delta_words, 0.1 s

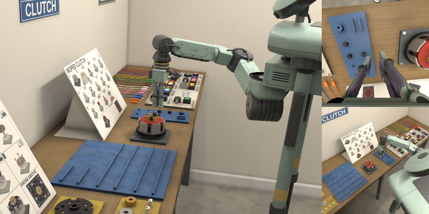R 23 516 1579, -1 100 0, -24 0 -97, 21. Base. Camera 1426, 2 32 95, 100 -6 0

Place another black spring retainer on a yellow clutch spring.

R right 3 down 13 away 32 cw 9 B500500500
